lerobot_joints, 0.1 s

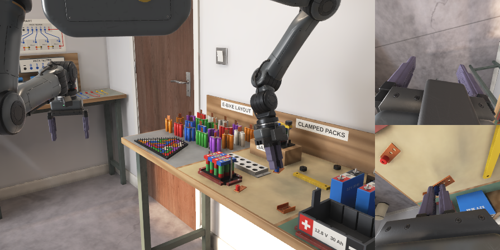R joints 42 80 -109 110 -50 -23 -78, 76 -462 91, -36 -9 -93, 23 -97 0, 13. L joints -27 7 -13 130 0 -102 15, 261 187 184, 0 0 -100, 0 -100 0, 94. Torso joints 720. Base. Camera -907 2 523, 95 -17 -27, -18 -98 -2
{"right_j1.pos": 42.2, "right_j2.pos": 80.2, "right_j3.pos": -108.7, "right_j4.pos": 109.9, "right_j5.pos": -50.4, "right_j6.pos": -22.8, "right_j7.pos": -78.2, "right_grip.pos": 13, "left_j1.pos": -27.1, "left_j2.pos": 7.1, "left_j3.pos": -13.5, "left_j4.pos": 129.9, "left_j5.pos": 0.0, "left_j6.pos": -101.9, "left_j7.pos": 15.2, "left_grip.pos": 100, "t1.pos": 719.9, "forward.pos": 0.0, "left.pos": 0.0, "turn_left.pos": 0.0}

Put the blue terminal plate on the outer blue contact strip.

{"right_j1.pos": 48.4, "right_j2.pos": 76.3, "right_j3.pos": -108.6, "right_j4.pos": 113.6, "right_j5.pos": -57.9, "right_j6.pos": -21.1, "right_j7.pos": -64.2, "right_grip.pos": 7, "left_j1.pos": -27.1, "left_j2.pos": 7.0, "left_j3.pos": -13.4, "left_j4.pos": 129.8, "left_j5.pos": 0.0, "left_j6.pos": -101.9, "left_j7.pos": 15.1, "left_grip.pos": 100, "t1.pos": 720.3, "forward.pos": 0.0, "left.pos": 0.0, "turn_left.pos": 0.0}
